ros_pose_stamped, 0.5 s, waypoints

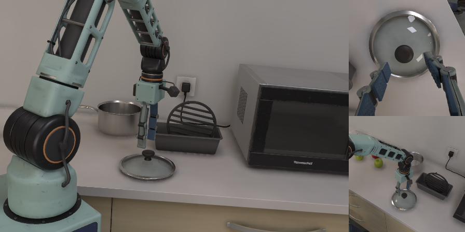R 454 155 106, -1 1 -100, -90 -43 0, 66. Camera -295 -630 537, 70 64 -31, 69 -72 9
pose: {position: {x: 0.4541, y: 0.1546, z: 0.1059}, orientation: {x: -0.845, y: 0.535, z: 0.004, w: 0.001}}
gripper: {position: 0.0665}

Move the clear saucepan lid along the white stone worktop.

pose: {position: {x: 0.4596, y: 0.1500, z: 0.1057}, orientation: {x: -0.845, y: 0.534, z: -0.003, w: 0.000}}
